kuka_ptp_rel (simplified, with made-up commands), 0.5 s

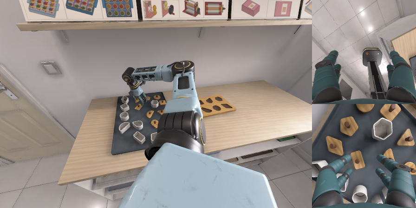R joints -27 95 13 88 -97 82 22, 386 -590 89, -9 -20 -97, -93 36 2, 56, tips 19 -36 132, 19 36 131, -19 36 131, -19 -36 131. L joints 120 31 -106 71 -66 98 -52, 546 190 311, 0 0 -100, 0 -100 0, 112, tips 19 66 131, 19 -66 131, -19 -66 131, -19 66 131. Torso joints 733. Base. Head -70 42. Camera 83 -81 579, 25 -70 -67, -94 -34 0

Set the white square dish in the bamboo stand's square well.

R: PTP_REL {A1 -27.48, A2 24.96, A3 11.53, A4 -17.71, A5 18.71, A6 -7.45, A7 4.62}
R: GRIP(56.4)
L: PTP_REL {A1 0.06, A2 0.00, A3 0.02, A4 0.11, A5 0.02, A6 0.01, A7 0.12}
SET_base({forward 0.0, left -0.1, turn_left -0.06})
